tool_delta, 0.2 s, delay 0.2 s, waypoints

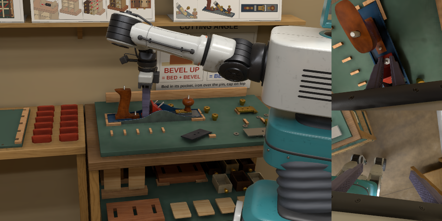R 683 380 1104, 0 100 0, 96 0 -27, 128. L -48 636 1346, 0 100 0, 6 0 100, 17. Base. Camera 682, 2 42 91, 100 -4 0

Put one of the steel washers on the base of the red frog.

R501500500 L500500501500500500508 B500500500
